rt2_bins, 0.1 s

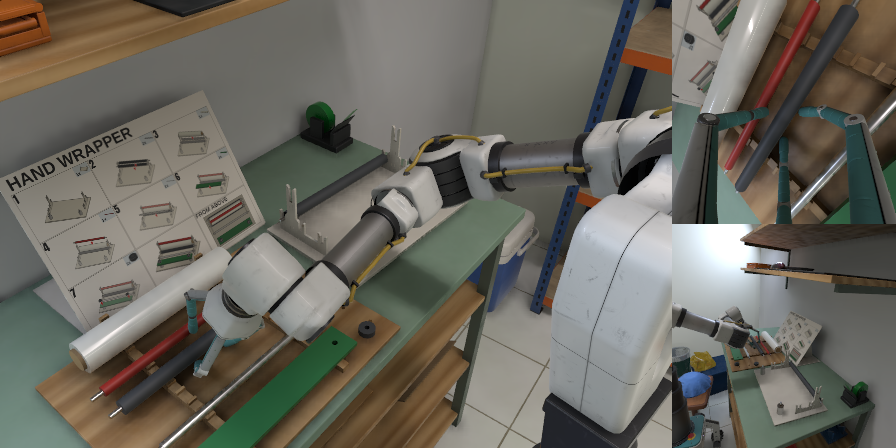R 520 232 874, 51 7 -86, -85 -12 -52, 53, tips 0 -33 200, 28 16 200, -28 16 199. Base. Camera -79 510 1616, 57 -54 -62, -68 -73 1

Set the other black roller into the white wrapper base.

0 128 128 128 128 128 128 193 128 132 130 121 124 128 135 124 128 128 128 128
